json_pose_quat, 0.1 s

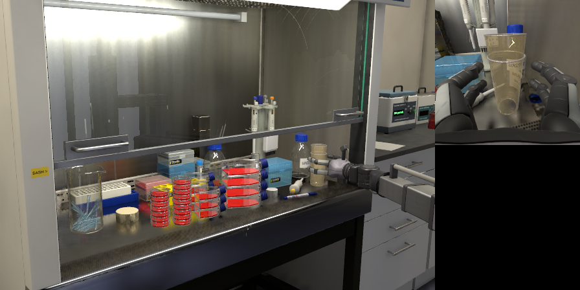R 918 -343 892, 98 -20 -1, -20 -98 0, 80, tips 19 -48 146, 18 48 147, -18 48 147, -18 -48 146. Camera -147 1070 1296, 75 -63 -19, -64 -77 1
{"arm": {"position": [0.918, -0.343, 0.892], "rotation": [0.073, 0.706, -0.072, 0.700], "gripper": 0.080, "thumb": [0.019, -0.048, 0.146], "index": [0.018, 0.048, 0.147], "middle": [-0.018, 0.048, 0.147], "ring": [-0.018, -0.048, 0.146]}}

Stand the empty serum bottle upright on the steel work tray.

{"arm": {"position": [0.888, -0.335, 0.892], "thumb": [0.019, -0.049, 0.146], "index": [0.018, 0.049, 0.147]}}
